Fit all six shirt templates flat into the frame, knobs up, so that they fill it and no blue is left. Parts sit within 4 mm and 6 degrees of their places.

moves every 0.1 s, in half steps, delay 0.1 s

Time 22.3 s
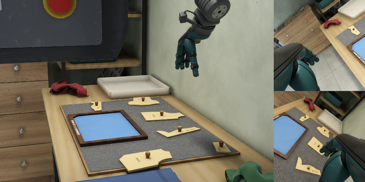C515 R542553516501600500470501595096t515488623i521606624m504606625r487607622e572434442 L423537509500600500529500404096t515512623i521394624m504394625r487393622e397555434

hold
B503500500
B511500500
B523500500
B535500500
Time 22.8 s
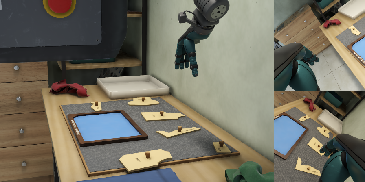C515 R541553518501600499470501595096t515488623i521606624m504606625r487607622e572435444 L422537511500600500529500404096t515512623i521394624m504394625r487393622e397555436

B545500500
B553500500
B559500500
B564500500
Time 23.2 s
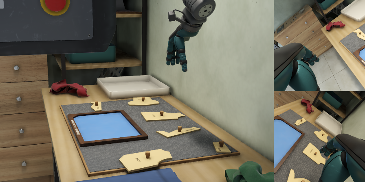C515 R535553537500600500470501595096t515488623i521606624m504606625r487607622e567435460 L416537531500600500529500404096t515512623i521394624m504394625r487393622e392555452

B568500500
B569500500
B567500500
B563500500
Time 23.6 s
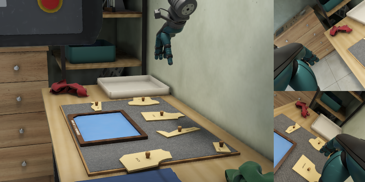C515 R526553565500600500470500595096t515488623i521606624m504606625r487607622e558435487 L407537558500600500529500404096t515512623i521394624m504394625r487393622e383555479

B558500500
B551500500
B542500500
B532500500
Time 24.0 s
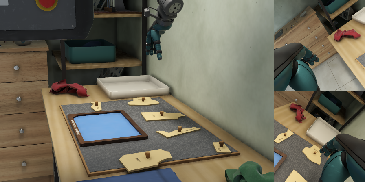C515 R519553588500600500470500595096t515488623i521606624m504606625r487607622e551434512 L400537581500600500529500404096t515512623i521394624m504394625r487393622e376555503

B522500500
B510500500
hold
hold
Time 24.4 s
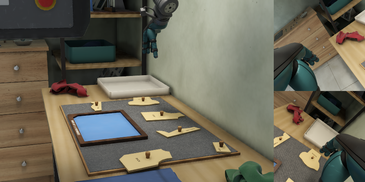C515 R517553595500600500470500595096t515488623i521606624m504606625r487607622e548434521 L398536589500600500529500404096t515512623i521394624m504394625r487393622e373555513

hold
hold
hold
hold
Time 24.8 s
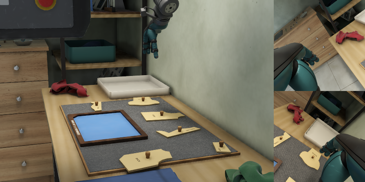C515 R517553595501600500470501595096t515488623i521606624m504606625r487607622e548434521 L398537588500600500529500404096t515512623i521394624m504394625r487393622e373555513

R505512490500496500500t500503501i500497501m500496500r500497500
R512524479500490500500t500512501i500488501m500488500r500488500
R520538464500482500500m500488500r500488500
R527552453500476500500t500512500i500489500m500488500r500489500
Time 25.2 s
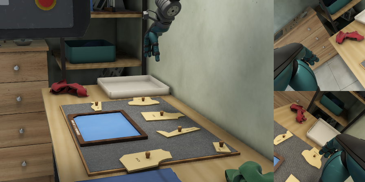C515 R519557592501600500465500594086t515496625i521597626m504598625r488598622e550437519 L398537588500600500529500404096t515512623i521394624m504394625r487393622e373555513

R532566443500472500500t500511500i500489500m500488500r500488500
R535572435498468500500t500513500i500488500m500488500r500488500
R537576431498468500500t500513500i500489500m500488500r500488500
R537578431500468500500t500511500i500489500m500488500r500488500
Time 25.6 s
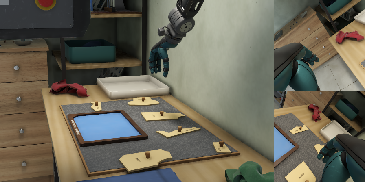C515 R525570579500600499446501584057t515511624i521582626m504583625r488583622e559449511 L398537588500600500529500404096t515512623i521394624m504394625r487393622e373555513

R537578431500466500500t500510500i500488500m500488500r500488500
R537576431498466500500t500509500i500494500m500495500r500495500
R537576431498466500500t500502500i500495500m500496500r500496500
R537576431498468498500t500503500
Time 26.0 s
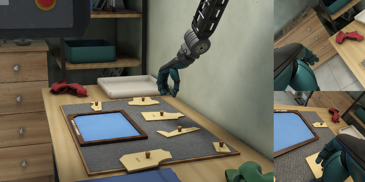C515 R533587565500600500427500568033t515523625i521571626m504571625r488572622e565463504 L398537588500600500529500404096t515512623i521394624m504394625r487393622e373555513

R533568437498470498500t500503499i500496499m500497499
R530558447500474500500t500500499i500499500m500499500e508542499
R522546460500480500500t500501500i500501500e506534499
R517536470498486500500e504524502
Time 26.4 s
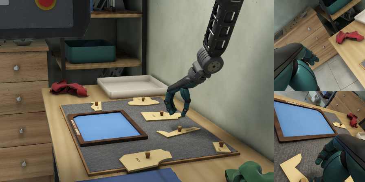C515 R540600553500600500414500551029t515524624i521568625m504569625r488570622e567472502 L398537588500600500529500404096t515512623i521394624m504394625r487393622e373555513

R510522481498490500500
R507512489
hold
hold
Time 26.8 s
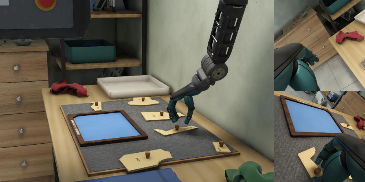C515 R542605549500600499411501546029t515525624i521569625m504569625r488570622e568476503 L398537588500600500529500404096t515512623i521394624m504394625r487393622e373555513

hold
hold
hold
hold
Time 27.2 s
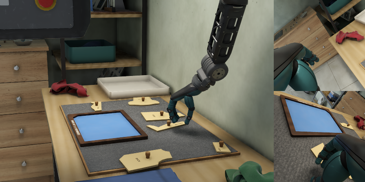C515 R542605549500600499411501546029t515525624i521569625m504569625r488570622e568476503 L398537588500600500529500404096t515512623i521394624m504394625r487393622e373555513

hold
R486504519500498500500
R476510536
R481518530
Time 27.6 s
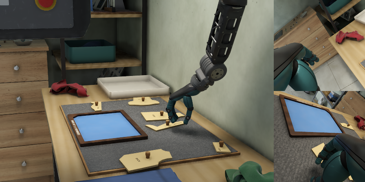C515 R540605551500600499411501545029t515525624i521569625m504569625r488570622e568477504 L398537588500600500529500404096t515512623i521394624m504394625r487393622e373555513

R495522512
R502524500
R502522500
R498516500
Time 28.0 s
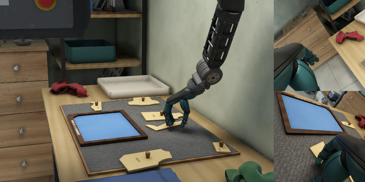C515 R539610554500600499411501545029t515525624i521569625m504569625r488570622e568480509 L398537588500600500529500404096t515512623i521394624m504394625r487393622e373555513

R500510500
hold
hold
hold
R498472500
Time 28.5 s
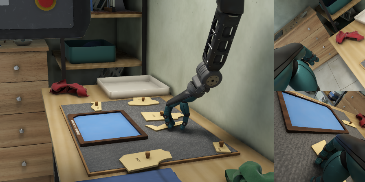C515 R539612554500600499411501545029t515525624i521569625m504569625r488570622e568482510 L398537588500600500529500404096t515512623i521394624m504394625r487393622e373555513

R500450500
R502462498
R500486500
R498498500500500500500
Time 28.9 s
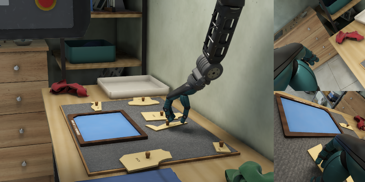C515 R539605554501600499411501545029t515525624i521569625m504569625r488570622e568477507 L398537588500600500529500404096t515512623i521394624m504394625r487393622e373555513

hold
hold
hold
R488502523500486500500
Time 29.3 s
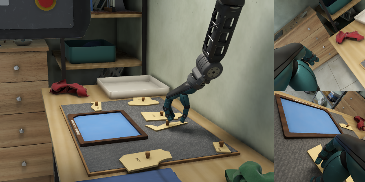C515 R539605554501600499411501545029t515525624i521569625m504569625r488570622e568477507 L398537588500600500529500404096t515512623i521394624m504394625r487393622e373555513

R475500546500472500500
R468500557500464500500
R471500551500466500500
R483500528500480500500
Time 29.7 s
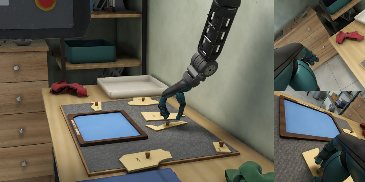C515 R535605561501600499405501530029t515525624i521569625m504569625r488570622e567479515 L398537588500600500529500404096t515512623i521394624m504394625r487393622e373555513

R495500510
hold
R500500500500500500500
hold
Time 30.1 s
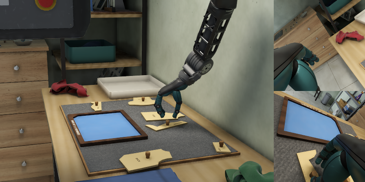C515 R533605565501600499402501521029t515525624i521569625m504569625r488570622e567480519 L398537588500600500529500404096t515512623i521394624m504394625r487393622e373555513

R500502500
R500518500
R498532502
R498534502500498500500
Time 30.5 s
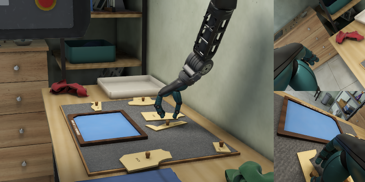C515 R533606565501600499402501521029t515525624i521569625m504569625r488570622e567481520 L398537588500600500529500404096t515512623i521394624m504394625r487393622e373555513

R500526500
R502514500
hold
hold
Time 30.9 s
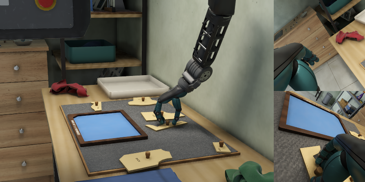C515 R533612565501600499402501520029t515525624i521569625m504569625r488570622e566485524 L398537588500600500529500404096t515512623i521394624m504394625r487393622e373555513

hold
Rt499502500i501498500m499498500
Rt500505500i501496499m500496499
hold
Rt501505500i500496499m500496499
Rt501505499i500496499m500496498
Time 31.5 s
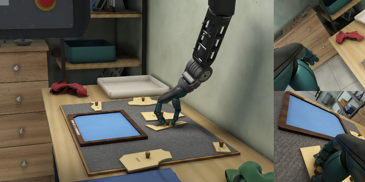C515 R533612565501600499402501520021t515530624i522565625m504565625r488570622e566485524 L398537588500600500529500404096t515512623i521394624m504394625r487393622e373555513

Rt501506499i500496499
Rt501505499i500496499m500496498
Rt500504499i500497499
Rt500504499i500497499m500497498
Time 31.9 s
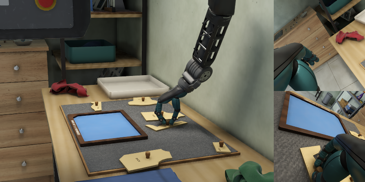C515 R533612565501600499402501520010t516536623i522560623m504560622r488570622e566485524 L398537588500600500529500404096t515512623i521394624m504394625r487393622e373555513

Rt500504500i500497500m500497499
Rt499503500i500497499m501497498
Ri499497499m501497499
R500498500i499497499
